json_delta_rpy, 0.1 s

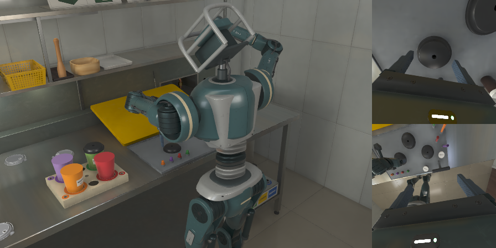R 401 -338 434, 0 0 -100, 0 -100 0, 110. L 456 -69 47, 0 0 -100, -27 -96 0, 97. Base. Camera -811 868 902, 70 -57 -43, -64 -77 -2

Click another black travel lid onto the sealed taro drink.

{"left": {"position": {"x": 0.0, "y": 0.2, "z": -4.9}, "grip": 0.84}}
